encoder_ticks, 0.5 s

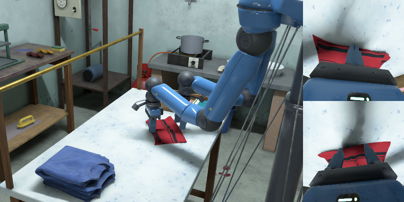R joints -29 -2 115 0 -110 -9, 378 -51 36, 4 3 -100, -61 79 0, 63. L joints -24 15 90 1 -105 -118, 485 34 16, -2 -2 -100, 62 -79 0, 2. Torso joints 670. Base. Camera -20 1340 759, 34 -86 -39, -92 -39 5
1721,2023,3356,2051,796,1945,63,1780,2219,3071,2062,848,704,2,670,0,0,2048

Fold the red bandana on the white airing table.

1722,2021,3358,2051,796,1945,63,1773,2215,3084,2062,839,712,0,670,0,0,2048
